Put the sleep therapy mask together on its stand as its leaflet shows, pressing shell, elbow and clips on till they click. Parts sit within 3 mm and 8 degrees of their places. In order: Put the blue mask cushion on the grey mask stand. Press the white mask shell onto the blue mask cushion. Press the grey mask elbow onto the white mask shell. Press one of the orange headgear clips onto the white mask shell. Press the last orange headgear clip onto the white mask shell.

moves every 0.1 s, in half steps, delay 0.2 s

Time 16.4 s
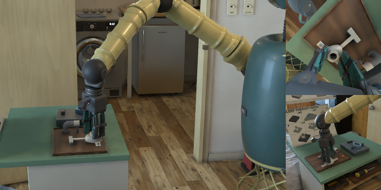C517 R458661660497599510432491573042e518548743

R500498500500500500460
R500500500500500500460
R500502500500500500471
hold
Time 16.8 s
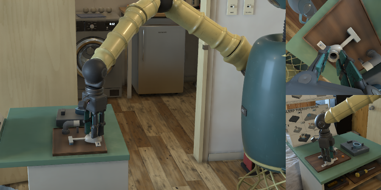C517 R458660660497599510432491573029e518548743

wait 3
R500490500
R500480500
R500472500
R500472500
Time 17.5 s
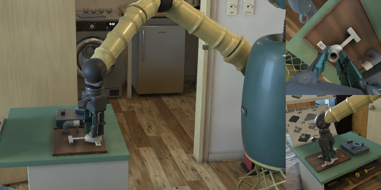C517 R458659660498599510432491573029e519547743

R500476498
R500474500
R500460508498502500500e509486519
R496444519498502499500e512484532
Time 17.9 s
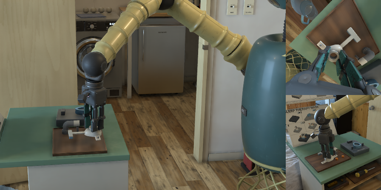C517 R458653660497599510432491573029e521545744

R490440544498502499500e514482548
R483448566498502499500
R477460584496504499500
R475472592496506499500
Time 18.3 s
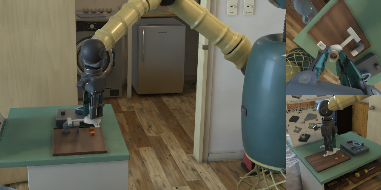C517 R456641669498600508433493574029e524541754

R476484596496506499500e511504580
R474492599498504499500e509510580
R475496601498504499500e509510574
R474498599498506499500e513510571
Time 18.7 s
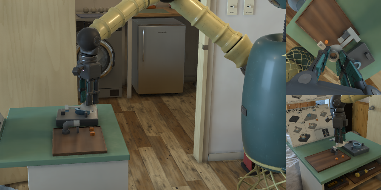C517 R450637689499600504436496577029e526541771

R476498596496506499500e514512569
R475500594e513514565
R477500584498504500500e513512554
R481500568498504500500e510510543
